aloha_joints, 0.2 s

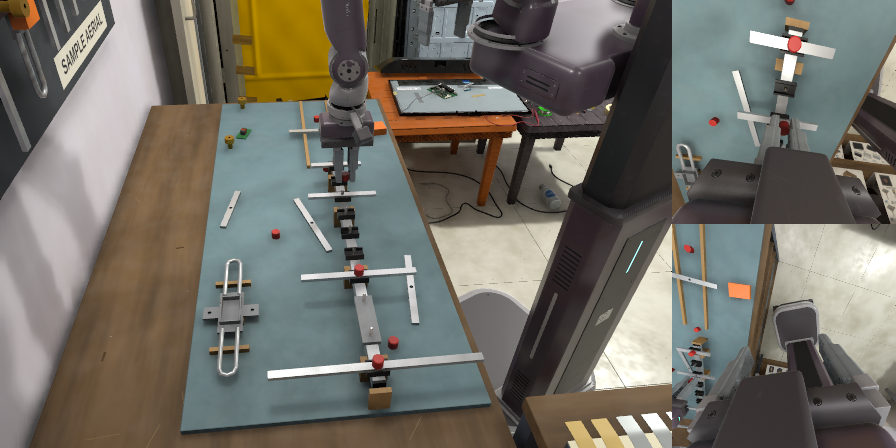R joints -42 32 11 108 0 30 42, 343 68 260, 0 0 -100, 0 -100 0, 94. L joints 64 41 35 111 -4 -7 -86, 177 427 103, 0 -1 -100, -43 -90 1, 15. Torso joints 832. Base. Camera -537 903 667, 66 -42 -63, -53 -85 2
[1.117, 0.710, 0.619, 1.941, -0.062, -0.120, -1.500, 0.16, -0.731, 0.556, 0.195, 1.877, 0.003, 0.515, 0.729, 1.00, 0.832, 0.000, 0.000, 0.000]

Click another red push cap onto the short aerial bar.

[1.161, 0.732, 0.612, 1.915, 0.016, -0.113, -1.621, 0.00, -0.731, 0.556, 0.195, 1.877, 0.001, 0.515, 0.730, 1.00, 0.832, 0.000, 0.000, 0.000]
